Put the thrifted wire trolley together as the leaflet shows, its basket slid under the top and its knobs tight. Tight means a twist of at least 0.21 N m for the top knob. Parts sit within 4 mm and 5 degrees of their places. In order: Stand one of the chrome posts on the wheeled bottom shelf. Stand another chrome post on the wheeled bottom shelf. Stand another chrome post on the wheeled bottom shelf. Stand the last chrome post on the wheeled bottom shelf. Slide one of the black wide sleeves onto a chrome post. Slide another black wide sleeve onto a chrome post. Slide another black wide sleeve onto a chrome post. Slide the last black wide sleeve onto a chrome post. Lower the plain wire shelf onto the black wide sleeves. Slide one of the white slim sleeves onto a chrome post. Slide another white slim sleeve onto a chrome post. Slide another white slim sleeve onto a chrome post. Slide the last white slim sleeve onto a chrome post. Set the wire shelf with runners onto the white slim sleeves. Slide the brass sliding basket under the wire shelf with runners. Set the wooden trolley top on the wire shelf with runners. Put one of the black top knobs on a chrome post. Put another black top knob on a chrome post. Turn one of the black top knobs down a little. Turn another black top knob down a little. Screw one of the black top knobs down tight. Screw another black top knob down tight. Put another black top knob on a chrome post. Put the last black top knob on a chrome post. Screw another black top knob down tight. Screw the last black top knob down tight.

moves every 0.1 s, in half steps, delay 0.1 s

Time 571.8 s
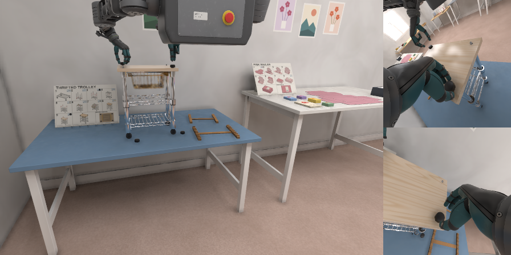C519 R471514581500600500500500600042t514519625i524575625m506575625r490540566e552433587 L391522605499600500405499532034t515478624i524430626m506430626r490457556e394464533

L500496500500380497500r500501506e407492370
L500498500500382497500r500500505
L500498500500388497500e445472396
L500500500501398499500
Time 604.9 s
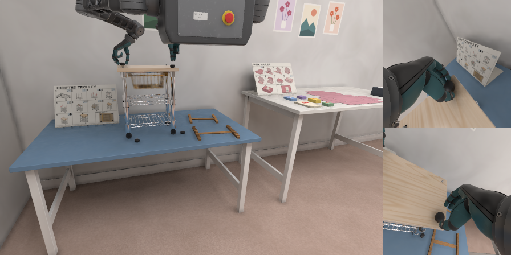C519 R471514581500600500500500600042t514519625i524575625m506575625r490540566e552433587 L391523604500600500599500510031t515477625i524431625m506431625r490460566e385455524

Lt500495500i500505500m500505500
Lt500498500i500505500m500501500
L500500500500502500500t501490498i499504499m500504498r500500499
L500500500500506500500t502479493i499508497m499509496r500500497
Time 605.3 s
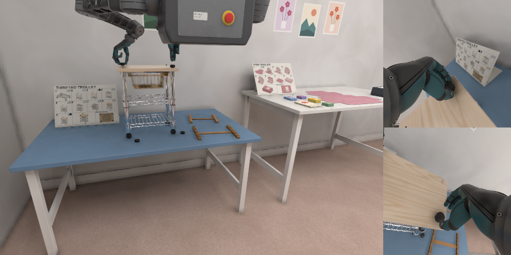C519 R471514581500600500500500600042t514519625i524575625m506575625r490540566e552433587 L391523604500600500600500509025t515475625i524435626m506434626r490460566e384455523

L500500500500516500500t503471489i498513495m499513494
L500500500500528500500r500500497
L499500499500540500500t502473490i498515495m500514494r500500497
L497500500501550501500e475490465
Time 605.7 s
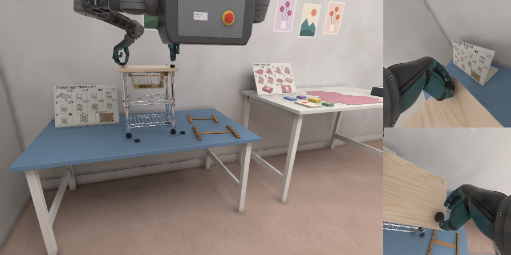C519 R471514581500600500500500600042t514519625i524575625m506575625r490540566e552433587 L391523604500600500600500498022t516471624i524435625m505435625r490460563e383455521

L499498501501554501500r500500497
L499498501500556500500
L499498501500556500500t501473490r500499497
L499498499501556501500e476492455
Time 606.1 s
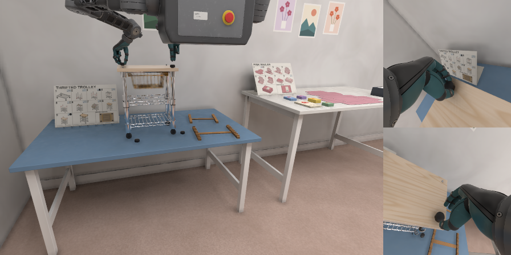C519 R471514581500600500500500600042t514519625i524575625m506575625r490540566e552433587 L391523604500600500593500463021t516472624i525435625m506435625r490459559e378453514

L499498499503556500500
L499498501503556500500m500514495r500499498
L499498501500554500500
L499498501500554500500
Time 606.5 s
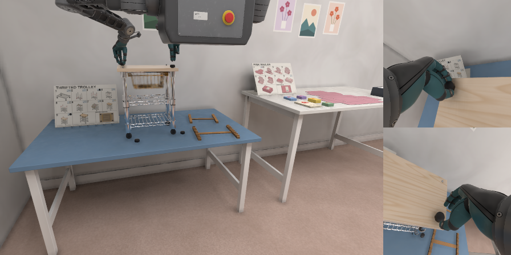C519 R471514581500600500500500600042t514519625i524575625m506575625r490540566e552433587 L391523604500600500572500431022t516472624i525435625m506435625r490458557e373453505

L499498501501554501500
L499498501503556500500
L499498501503556500500e491498474
L499498501501556499500
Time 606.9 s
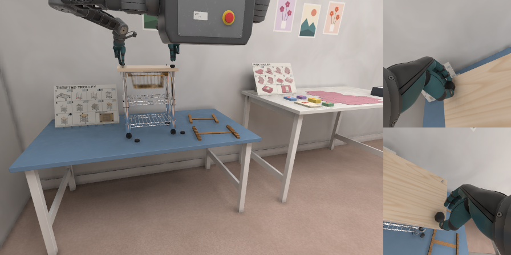C519 R471514581500600500500500600042t514519625i524575625m506575625r490540566e552433587 L391523604500600500541500409022t516472624i525435625m507435626r490458556e370454498

L500498500500556500500
L500498500500556500500
L499496501501556501500
L499496501503556500500
